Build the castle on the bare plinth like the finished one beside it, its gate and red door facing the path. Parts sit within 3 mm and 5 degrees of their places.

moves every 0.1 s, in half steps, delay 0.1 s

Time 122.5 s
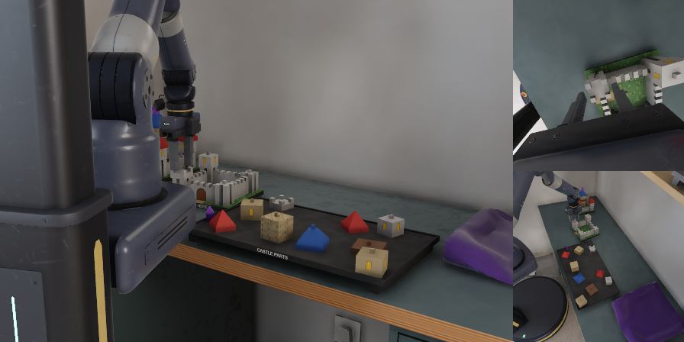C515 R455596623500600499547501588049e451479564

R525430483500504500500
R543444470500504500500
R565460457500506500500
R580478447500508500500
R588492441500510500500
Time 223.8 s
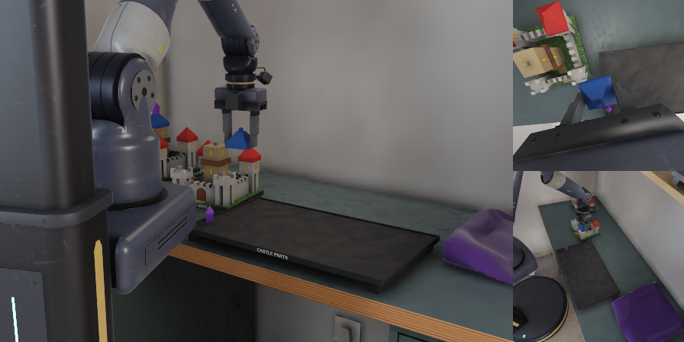C515 R491578601500600499590499457053e468461542

R452480589500504500500
R452484589500506500500
R454492585
R466502567503504501500
R477510545
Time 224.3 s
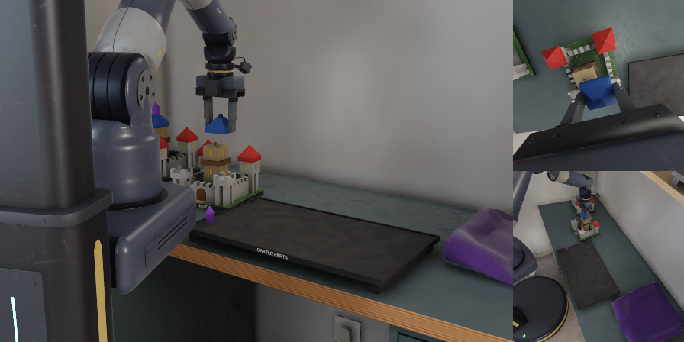C515 R479575625500600499588499453053e462470554

R489512522
R494510509500500500500
R498508501
R500506500
hold
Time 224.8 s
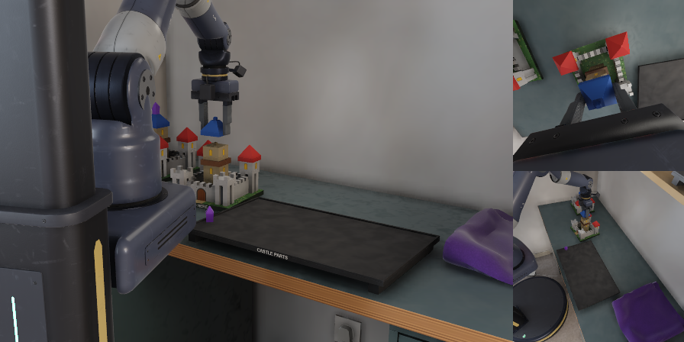C515 R476578630500600499588499452053e460475559

R501500497
hold
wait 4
R502496496
hold
hold
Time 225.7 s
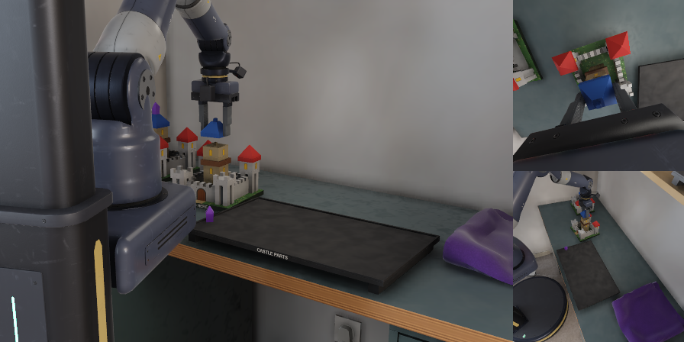C515 R476578630500600499588499452053e460475559

hold
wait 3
R501512497
R501524497
R501524497
R501518497
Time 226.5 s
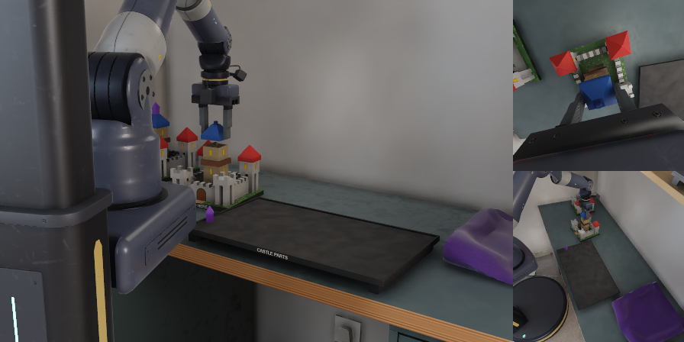C515 R476581629500600499588500452053e461476560

R501514497
R499510498
R499504498
hold
hold
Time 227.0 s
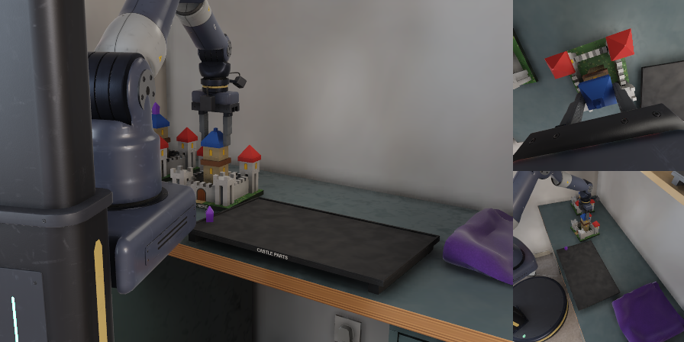C515 R476584629500600499588499452053e461477561

R501500497500500500510
hold
hold
hold
R501490497
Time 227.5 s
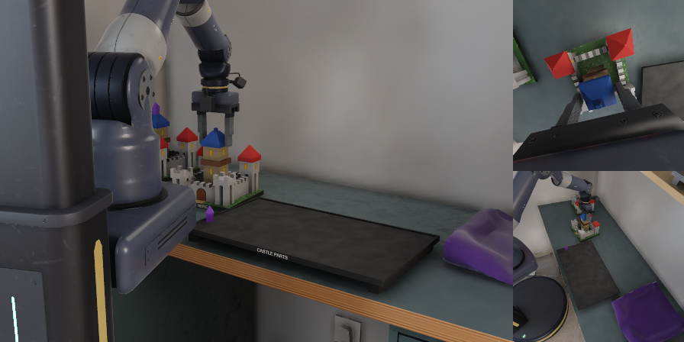C515 R476585629500600499588499452063e461478561

R501476497
R501454497
R499434498
R499434496
R500450490500498500500
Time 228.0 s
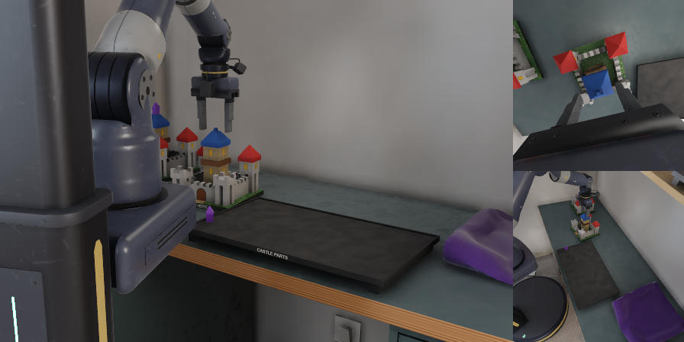C515 R476574629500600499588499452063e460473558

R501468484500496500466
R501482480500494500500
R501492470500492500500
R501504453500488500500
R501516434500482500500
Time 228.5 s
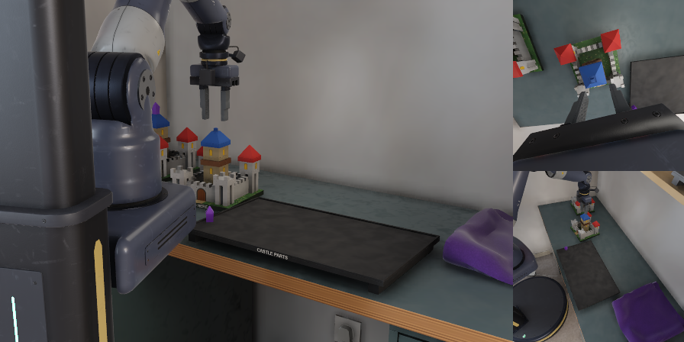C515 R476568624500600499590499457037e459468553

R501530417500478500500
R500540408498476501500
R500542405498476501500
R502542404500474500500
R500540405500474500500
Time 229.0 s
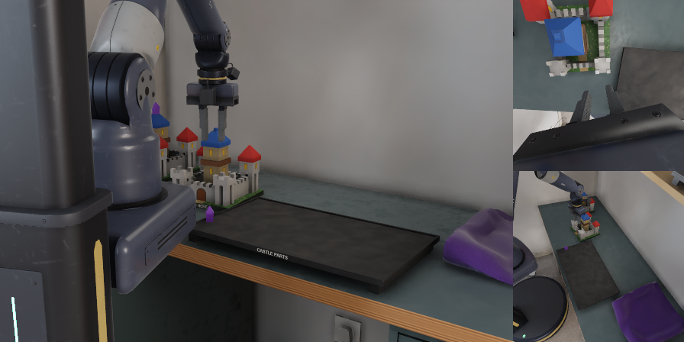C515 R476578601500600499597500477029e460460544

R500540405500474500500
R500542405500476500500
R501546407500476500500
R500550412500476500500
R500550430500480500500
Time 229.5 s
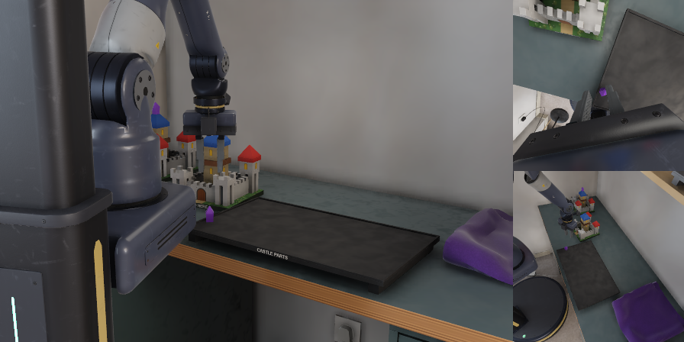C515 R477590576500600500600500501029e462456538

R500548451500488500500
R501542473498494501500
R501536487
R501524494500498500500
R499510498
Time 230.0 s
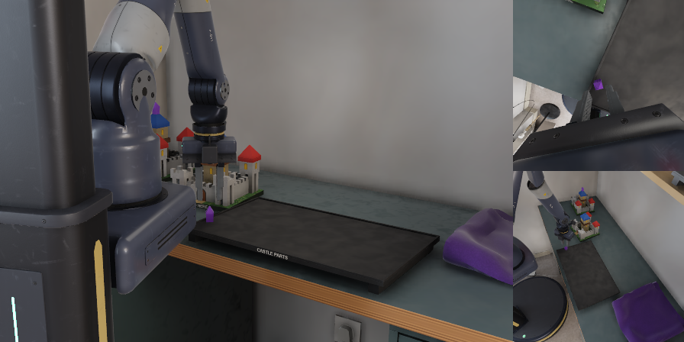C515 R477601566499600499600501510029e467461543

R500502500
hold
hold
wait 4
R499516498
R499534498
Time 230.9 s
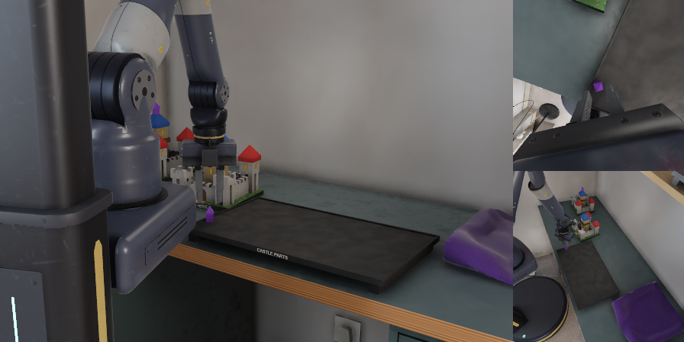C515 R477602566500600500599500510029e467462544

R500534500
R500524500
R501518497
R501516497
R500510500
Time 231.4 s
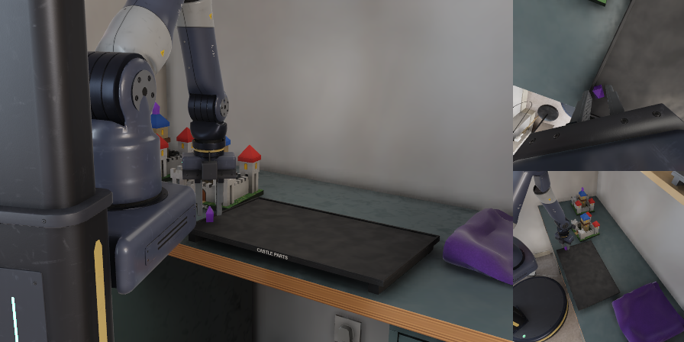C515 R476609566500600500599500510029e470468550

hold
hold
R501500497500500500471
hold
hold
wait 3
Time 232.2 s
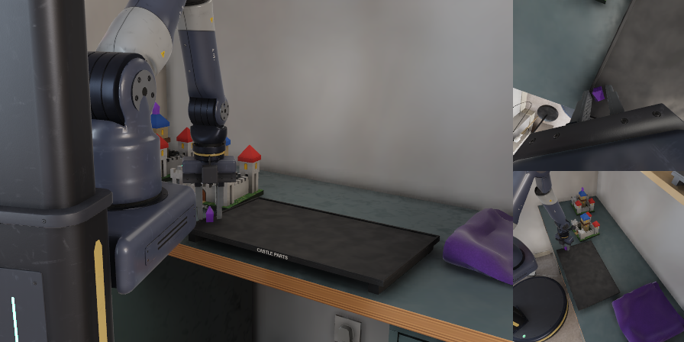C515 R476611566500600500599500510029e470469551

hold
hold
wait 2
R500490500
R500476500
R500454500
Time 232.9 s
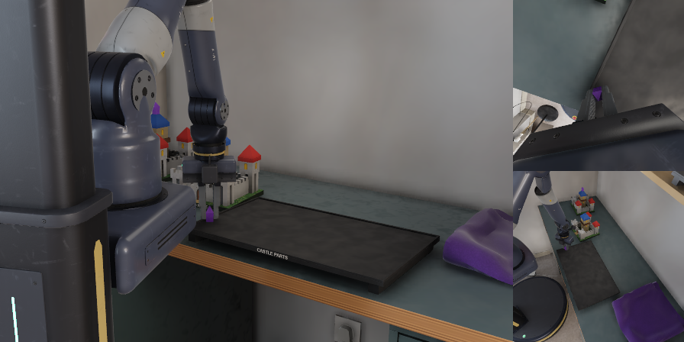C515 R476610566500600500599500510015e470469550

R501436504500502500500
R500422522500508500500
R500418539500512500500
R500424556500516500500
R500434570500520500500
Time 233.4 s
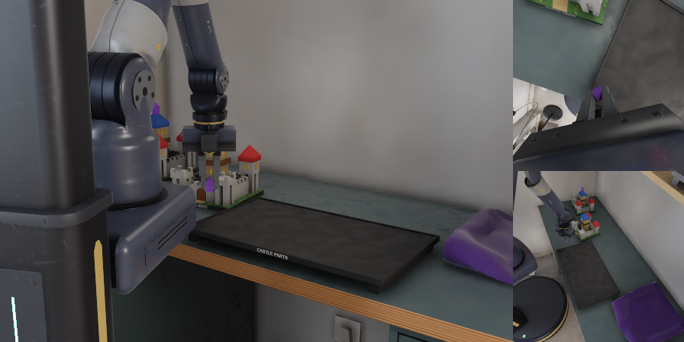C515 R476593571500600500600500505015e464457538

R500446580500522500500
R500452588500524500500
R500458588500524500500
R500458588500524500500
R500458588501524502500
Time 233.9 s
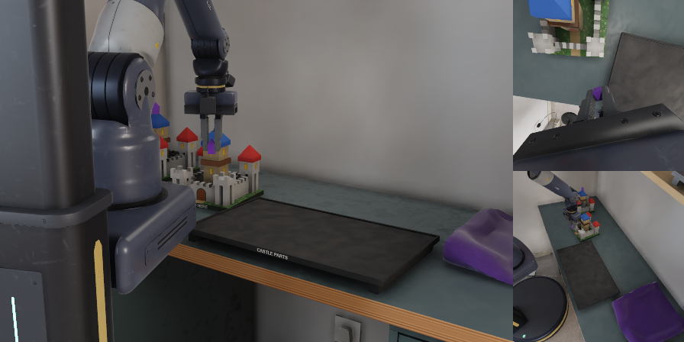C515 R476578593500600499599500484015e460457539

R501456589501524502500
R500458588502524499500
R500462588502524499500
R501472582500522500500
R501484572500520500500
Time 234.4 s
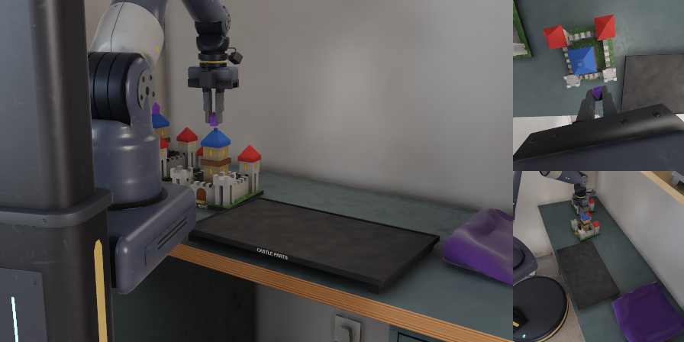C515 R476567617500600499593500462015e459463548

R501496548502514499500
R500502522503506501500
R500504507503502501500
R501508502
R501508502
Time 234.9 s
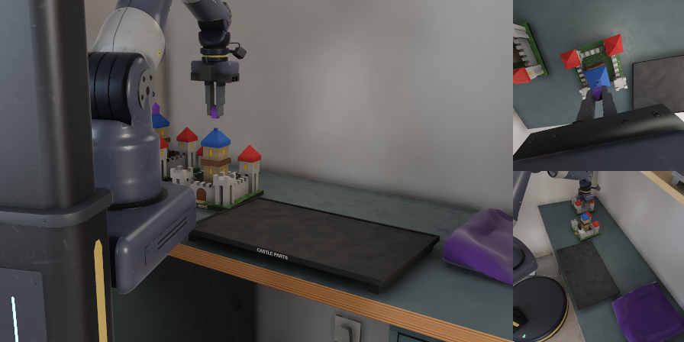C515 R476566629500600500588500453015e459470555

R502506499
hold
R501498497500502500500
hold
hold
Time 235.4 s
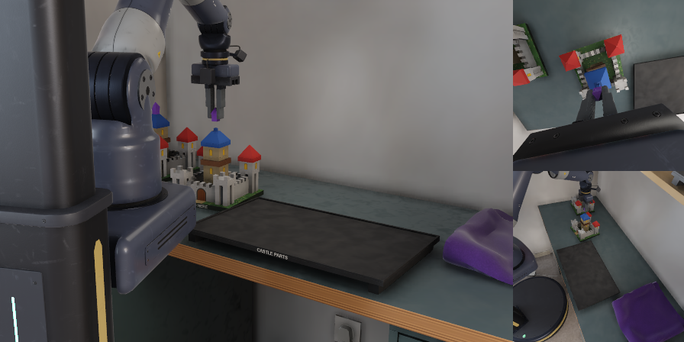C515 R476568629500600500588500452015e460470556

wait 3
R501512497498498501500
R501524497
R500526500
R499520498
R501514497
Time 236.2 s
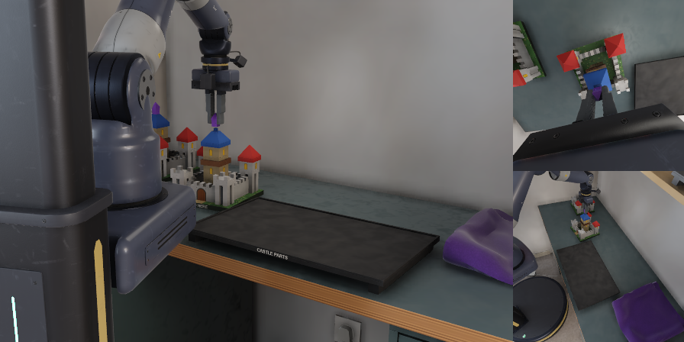C515 R476572629500600499588500453015e460472557

R501510497
hold
hold
R501502497500500500511
hold
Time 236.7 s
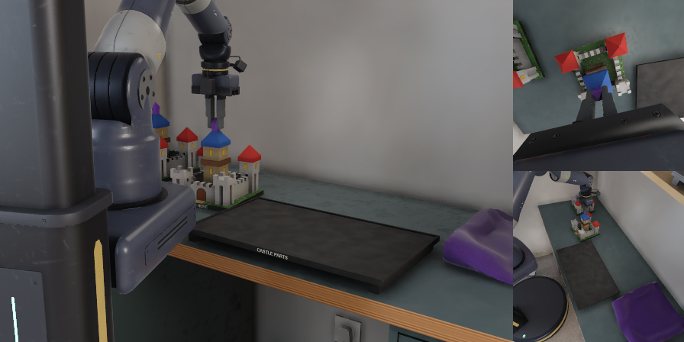C515 R476574629500600499588500453015e460473558

hold
hold
R501494497
R501480497
R501464497
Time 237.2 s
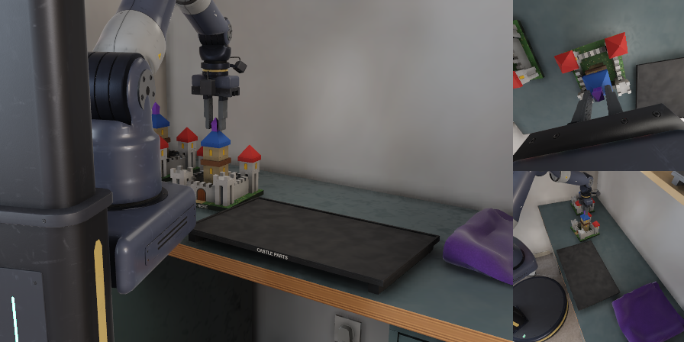C515 R476575629500600499588500453026e460473558

R499442496
R500426493500500500540
R495420479500500500540
R493430461500500500540
R487448439500500500540
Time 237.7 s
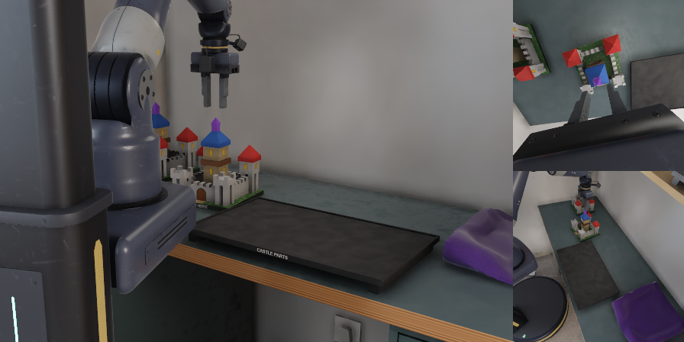C515 R476559627500600499588500453039e459467552

R483464419500500500532
R480484404
R479502400
R482514415
R488522440
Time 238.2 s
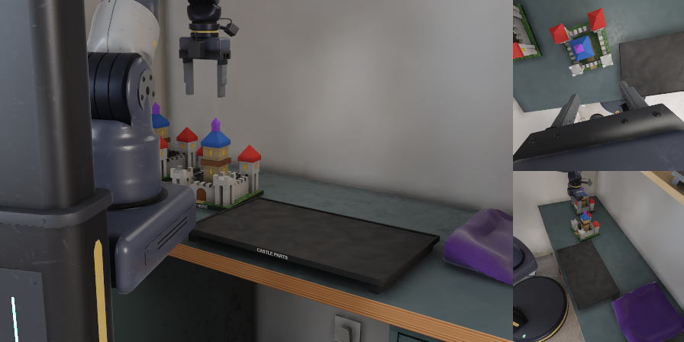C515 R471552606500600499588500453080e455453533

R493522469
R497516485
R500510493
R501506497
hold
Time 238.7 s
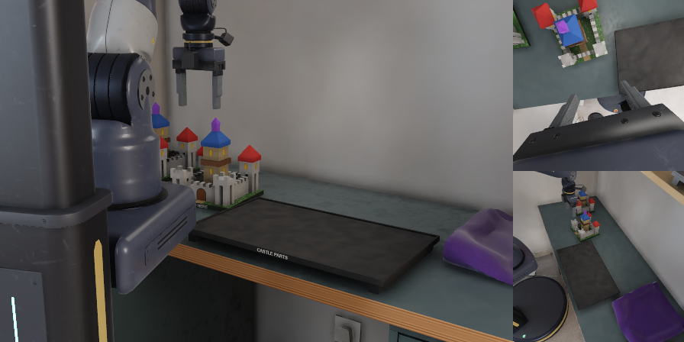C515 R469556597500600499588500453080e454450529

R500500500
hold
hold
hold
hold
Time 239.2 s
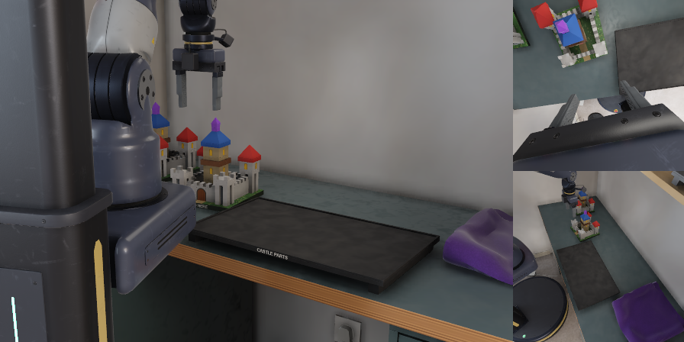C515 R469557597500600499588500453080e454450529

hold
hold
hold
hold
hold
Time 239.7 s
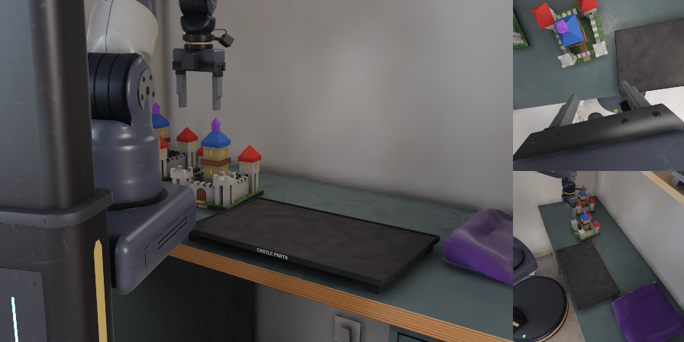C515 R469557597500600499588500453080e454450529

done
